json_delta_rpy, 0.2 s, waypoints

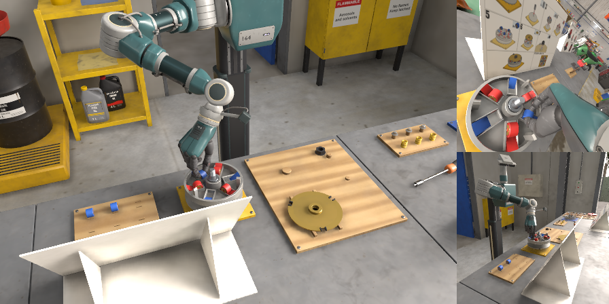R 524 -335 954, -1 0 -100, 47 -88 0, 4, tips 15 32 124, 16 58 125, 7 45 63, -10 43 56, -22 42 51. Base. Camera 1333 -544 1670, -74 27 -62, 36 93 -3

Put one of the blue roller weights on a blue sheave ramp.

{"arm": {"position": {"x": 0.2, "y": -0.1, "z": 0.2}, "rotation": {"roll": -0.2, "pitch": -0.3, "yaw": -0.8}, "thumb": {"thumb_x": 0.0, "thumb_y": -1.0, "thumb_z": 0.0}, "index": {"index_x": -0.2, "index_y": 1.2, "index_z": 0.1}, "middle": {"middle_x": -0.1, "middle_y": -0.1, "middle_z": 0.7}, "ring": {"ring_x": -0.4, "ring_y": -0.5, "ring_z": -0.2}, "little": {"little_x": 0.4, "little_y": 0.0, "little_z": -0.1}}}
